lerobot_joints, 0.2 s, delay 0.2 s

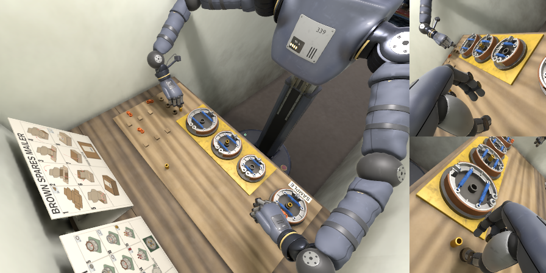R joints 61 67 -90 85 122 -56 -92, 447 -338 75, 0 0 -100, -1 100 0, 13, tips 15 27 125, 16 67 125, 6 43 74, -10 41 66, -21 39 60. L joints 55 33 -41 46 98 -103 -113, 565 272 144, 1 -24 -97, 44 87 -21, 31, tips 15 -24 124, 24 -70 125, 7 -70 126, -10 -40 66, -22 -39 60. Torso joints 787. Base. Camera 806 239 800, -39 -40 -83, -75 66 3
{"right_j1.pos": 60.8, "right_j2.pos": 67.0, "right_j3.pos": -89.8, "right_j4.pos": 85.4, "right_j5.pos": 122.5, "right_j6.pos": -56.3, "right_j7.pos": -92.0, "right_grip.pos": 14, "right_thumb_x.pos": 15.2, "right_thumb_y.pos": 26.9, "right_thumb_z.pos": 124.6, "right_index_x.pos": 15.5, "right_index_y.pos": 66.7, "right_index_z.pos": 125.4, "right_middle_x.pos": 6.4, "right_middle_y.pos": 43.3, "right_middle_z.pos": 73.8, "right_ring_x.pos": -9.7, "right_ring_y.pos": 40.7, "right_ring_z.pos": 66.2, "right_little_x.pos": -21.1, "right_little_y.pos": 38.9, "right_little_z.pos": 59.7, "left_j1.pos": 55.1, "left_j2.pos": 32.9, "left_j3.pos": -40.8, "left_j4.pos": 45.7, "left_j5.pos": 98.2, "left_j6.pos": -102.6, "left_j7.pos": -112.9, "left_grip.pos": 33, "left_thumb_x.pos": 15.4, "left_thumb_y.pos": -23.6, "left_thumb_z.pos": 124.3, "left_index_x.pos": 23.7, "left_index_y.pos": -69.7, "left_index_z.pos": 125.3, "left_middle_x.pos": 6.8, "left_middle_y.pos": -70.1, "left_middle_z.pos": 125.7, "left_ring_x.pos": -9.8, "left_ring_y.pos": -40.2, "left_ring_z.pos": 65.8, "left_little_x.pos": -21.6, "left_little_y.pos": -39.1, "left_little_z.pos": 59.7, "t1.pos": 787.5, "forward.pos": 0.0, "left.pos": 0.0, "turn_left.pos": 0.0}

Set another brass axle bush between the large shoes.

{"right_j1.pos": 57.4, "right_j2.pos": 66.8, "right_j3.pos": -90.0, "right_j4.pos": 85.6, "right_j5.pos": 122.6, "right_j6.pos": -53.0, "right_j7.pos": -93.6, "right_grip.pos": 15, "right_thumb_x.pos": 15.2, "right_thumb_y.pos": 25.6, "right_thumb_z.pos": 124.6, "right_index_x.pos": 15.5, "right_index_y.pos": 67.9, "right_index_z.pos": 125.4, "right_middle_x.pos": 6.3, "right_middle_y.pos": 43.4, "right_middle_z.pos": 73.6, "right_ring_x.pos": -9.7, "right_ring_y.pos": 40.8, "right_ring_z.pos": 65.7, "right_little_x.pos": -20.9, "right_little_y.pos": 38.8, "right_little_z.pos": 59.7, "left_j1.pos": 55.1, "left_j2.pos": 32.8, "left_j3.pos": -40.8, "left_j4.pos": 45.6, "left_j5.pos": 98.1, "left_j6.pos": -102.7, "left_j7.pos": -113.0, "left_grip.pos": 33, "left_thumb_x.pos": 15.5, "left_thumb_y.pos": -23.5, "left_thumb_z.pos": 124.3, "left_index_x.pos": 23.6, "left_index_y.pos": -69.1, "left_index_z.pos": 125.3, "left_middle_x.pos": 6.8, "left_middle_y.pos": -70.2, "left_middle_z.pos": 125.6, "left_ring_x.pos": -9.8, "left_ring_y.pos": -40.2, "left_ring_z.pos": 65.1, "left_little_x.pos": -21.4, "left_little_y.pos": -39.1, "left_little_z.pos": 59.7, "t1.pos": 787.5, "forward.pos": 0.0, "left.pos": 0.0, "turn_left.pos": 0.0}
